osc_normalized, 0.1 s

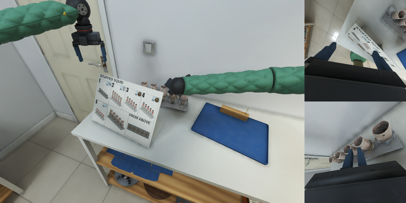R 852 -124 167, 81 0 -59, -36 -79 -50, 14. L 805 299 374, 0 0 -100, 0 -100 0, 110. Base. Camera 150 1 634, 77 0 -63, 0 -100 0

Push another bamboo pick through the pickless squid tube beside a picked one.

[0.011, 0.026, 0.013, -0.041, 0.103, -0.029, 0.75, 0.000, 0.000, 0.000, 0.000, 0.000, 0.000, -1.00, 0.000, 0.000, 0.000]
